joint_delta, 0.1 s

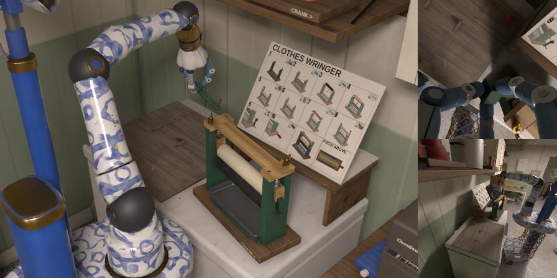R joints -86 36 -86 85 41 78 85, 490 255 352, 23 11 -97, 13 -99 -8, 17, tips 0 -13 145, 17 10 145, -15 7 145. Torso joints 574. Base. Camera -436 -832 1121, 55 62 -56, 74 -67 -1

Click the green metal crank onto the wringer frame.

R494435444522470515451485t499500500i480496490m521498490 B500500500
